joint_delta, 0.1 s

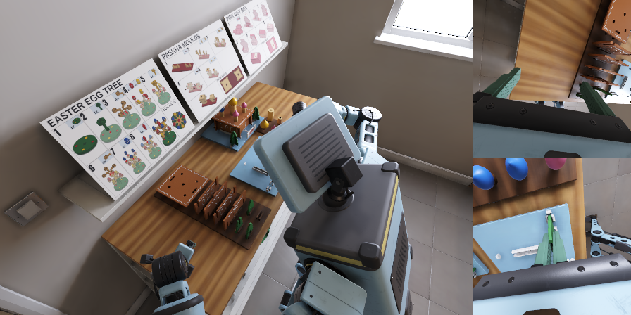R joints 143 88 -109 116 -87 93 -62, 397 -463 931, 0 1 -100, -100 -1 0, 5. L joints 124 78 -74 116 105 -85 46, 463 343 1039, 26 -31 -91, 5 -94 33, 110. Torso joints 379. Base. Camera 154 500 1858, 36 -57 -74, -86 -51 -1

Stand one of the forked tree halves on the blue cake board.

R492500497500495491499501 B500500500
